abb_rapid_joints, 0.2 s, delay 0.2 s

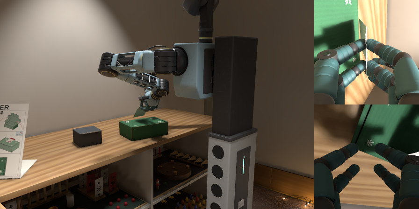R joints 82 27 -90 85 82 -85 -47, 515 -91 913, 2 0 -100, -26 96 -1, 22, tips 18 -19 131, 19 19 131, -19 19 131, -19 -19 131. L joints 89 22 -117 125 17 -83 -69, 463 10 933, 81 -14 -57, 57 -10 82, 0, tips 19 5 130, 19 -7 130, -19 -6 130, -19 6 130. Torso joints 710. Base. Camera -724 1006 1230, 72 -67 -18, -68 -74 0
T_ROB_R: MoveAbsJ [81.8,26.8,-90.1,85.1,81.7,-84.9,-46.7], vmax, fine, tool0;
T_ROB_R: g_MoveTo 22.0;
T_ROB_R: Set_thumb [18.5,-19.0,131.3];
T_ROB_R: Set_index [18.6,19.2,130.7];
T_ROB_R: Set_middle [-18.6,19.1,131.3];
T_ROB_R: Set_ring [-18.6,-19.4,131.3];
T_ROB_L: MoveAbsJ [88.6,22.3,-116.9,124.7,17.3,-82.8,-68.7], vmax, fine, tool0;
T_ROB_L: g_MoveTo 0.0;
T_ROB_L: Set_thumb [18.6,5.1,130.4];
T_ROB_L: Set_index [18.6,-6.7,130.0];
T_ROB_L: Set_middle [-18.6,-5.8,129.9];
T_ROB_L: Set_ring [-18.6,6.4,129.8];
Set_torso [710.3];
Set_base [0.0,0.0,0.0];

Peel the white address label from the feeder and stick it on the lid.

T_ROB_R: MoveAbsJ [81.8,26.8,-90.1,85.0,81.6,-84.8,-46.7], vmax, fine, tool0;
T_ROB_R: g_MoveTo 22.5;
T_ROB_R: Set_thumb [18.5,-19.1,130.9];
T_ROB_R: Set_index [18.6,19.7,130.7];
T_ROB_R: Set_middle [-18.6,19.9,130.5];
T_ROB_R: Set_ring [-18.6,-19.7,131.1];
T_ROB_L: MoveAbsJ [85.5,20.4,-119.6,122.7,12.1,-83.8,-66.1], vmax, fine, tool0;
T_ROB_L: Set_thumb [18.6,-3.0,126.5];
T_ROB_L: Set_index [18.6,2.6,125.9];
T_ROB_L: Set_middle [-18.6,2.4,126.5];
T_ROB_L: Set_ring [-18.6,-3.7,124.5];
